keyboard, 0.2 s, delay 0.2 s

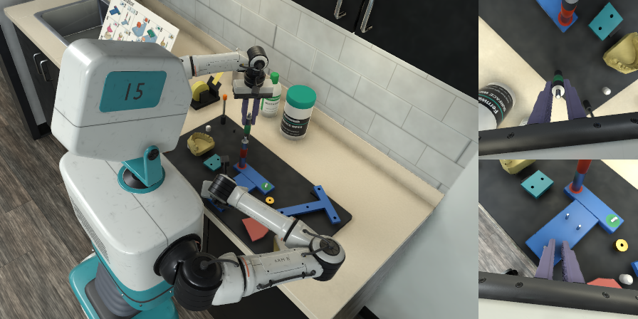R 50 1033 808, 8 83 55, 99 0 -15, 14. L 116 960 1101, 0 100 0, -99 0 -15, 22. Base. Camera 1073, 6 73 69, 100 -9 0

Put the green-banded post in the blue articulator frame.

L> r13 s1 x22
